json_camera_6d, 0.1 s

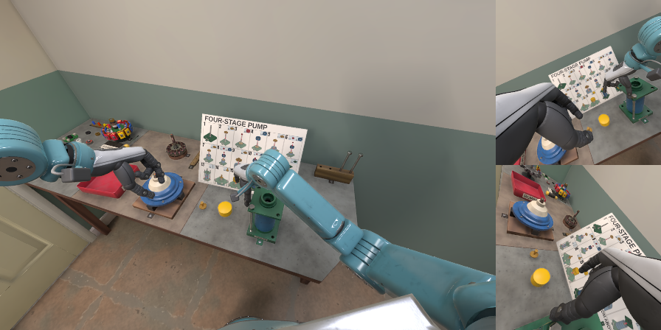R -14 83 610, -1 70 71, -43 -65 63, 55, tips 25 1 125, 15 99 126, 7 43 74. L -214 48 433, 33 71 62, -23 70 -68, 15, tips 15 -26 125, 15 -68 126, 7 -44 74. Base. Camera 685, 0 -70 -72
{"right": {"position": [-0.014, 0.083, 0.610], "rotation": [-0.904, 0.297, -0.307, -0.427, -0.648, 0.630], "gripper": 0.055, "thumb": [0.025, 0.001, 0.125], "index": [0.015, 0.099, 0.126], "middle": [0.007, 0.043, 0.074]}, "left": {"position": [-0.214, 0.048, 0.433], "rotation": [0.914, -0.080, -0.398, -0.234, 0.697, -0.678], "gripper": 0.015, "thumb": [0.015, -0.026, 0.125], "index": [0.015, -0.068, 0.126], "middle": [0.007, -0.044, 0.074]}, "base": [0.000, 0.000, 0.000]}

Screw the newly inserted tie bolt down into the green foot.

{"right": {"position": [-0.001, 0.081, 0.613], "rotation": [-0.900, 0.308, -0.308, -0.435, -0.644, 0.630], "gripper": 0.059, "thumb": [0.009, -0.004, 0.123], "index": [0.015, 0.099, 0.126], "middle": [0.007, 0.043, 0.074]}, "left": {"position": [-0.213, 0.048, 0.433], "rotation": [0.914, -0.079, -0.397, -0.234, 0.697, -0.678], "gripper": 0.015, "thumb": [0.015, -0.026, 0.125], "index": [0.015, -0.068, 0.125], "middle": [0.006, -0.044, 0.074]}, "base": [0.000, 0.000, 0.000]}
